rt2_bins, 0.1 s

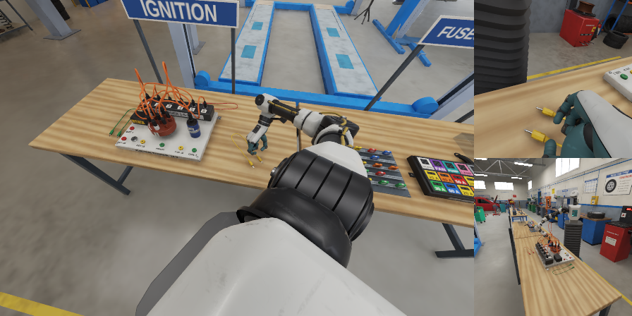R 250 -481 38, -37 13 -92, 34 94 -1, 14, tips 17 27 106, 17 67 108, 6 44 74, -10 40 66, -21 39 59. Base. Head -50 55. Camera 46 -61 664, 35 -43 -83, -76 -64 1

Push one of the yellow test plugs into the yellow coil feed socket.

0 126 129 122 128 128 126 218 128 128 128 128 128 128 128 128 128 128 128 128 128 128 128 128 128 128 128 128
